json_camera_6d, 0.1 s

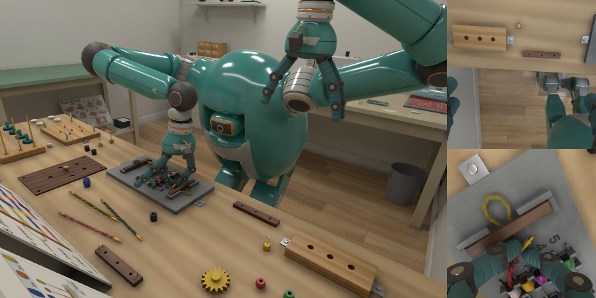R -129 90 758, -13 92 37, -89 5 -45, 47, tips 0 -8 145, 12 103 128, -12 8 147. L 148 -86 539, -4 91 42, -80 -28 53, 126, tips 0 75 145, 12 -74 147, -12 -74 147. Base. Camera 434, 4 -91 -42
{"right": {"position": [-0.129, 0.090, 0.758], "rotation": [0.433, 0.389, -0.813, -0.892, 0.050, -0.450], "gripper": 0.047, "thumb": [0.000, -0.008, 0.145], "index": [0.012, 0.103, 0.128], "middle": [-0.012, 0.008, 0.147]}, "left": {"position": [0.148, -0.086, 0.539], "rotation": [-0.604, 0.307, -0.736, -0.796, -0.284, 0.535], "gripper": 0.126, "thumb": [0.000, 0.075, 0.145], "index": [0.012, -0.074, 0.147], "middle": [-0.012, -0.074, 0.147]}, "base": [0.000, 0.000, 0.000]}

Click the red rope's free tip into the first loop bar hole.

{"right": {"position": [-0.130, 0.092, 0.759], "rotation": [0.434, 0.390, -0.812, -0.891, 0.050, -0.451], "gripper": 0.044, "thumb": [0.000, -0.005, 0.144], "index": [0.012, 0.102, 0.129], "middle": [-0.012, 0.008, 0.147]}, "left": {"position": [0.148, -0.086, 0.539], "rotation": [-0.604, 0.308, -0.735, -0.796, -0.284, 0.535], "gripper": 0.126, "thumb": [0.000, 0.075, 0.145], "index": [0.012, -0.074, 0.147], "middle": [-0.012, -0.074, 0.147]}, "base": [0.000, 0.000, 0.000]}
